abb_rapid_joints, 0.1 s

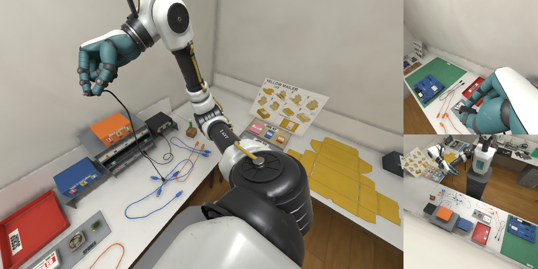R joints 57 33 121 103 -101 64, 392 -117 600, -38 71 -59, 88 48 1, 0, tips 15 36 125, 16 57 126, 6 45 62, -10 44 56, -22 42 51. Torso joints 448. Base. Head -50 48. Camera 43 -65 748, 43 -51 -75, -77 -64 0
MoveAbsJ [57.3,33.4,120.7,103.2,-100.5,63.6], vmax, fine, tool0;
g_MoveTo 0.4;
Set_thumb [15.4,35.7,124.9];
Set_index [15.8,57.3,125.9];
Set_middle [6.2,44.8,62.2];
Set_ring [-9.8,43.7,55.6];
Set_little [-22.0,41.5,51.0];
Set_torso [447.5];
Set_base [0.0,0.0,0.0];
Set_head [-49.9,48.0];

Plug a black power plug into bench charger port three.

MoveAbsJ [57.5,33.4,120.8,103.3,-100.2,63.6], vmax, fine, tool0;
Set_thumb [16.4,50.7,119.9];
Set_index [17.9,43.2,120.8];
Set_middle [6.2,44.8,62.1];
Set_ring [-9.9,43.9,55.3];
Set_little [-21.7,41.2,51.4];
Set_base [0.0,-0.1,0.0];
Set_head [-49.7,48.1];
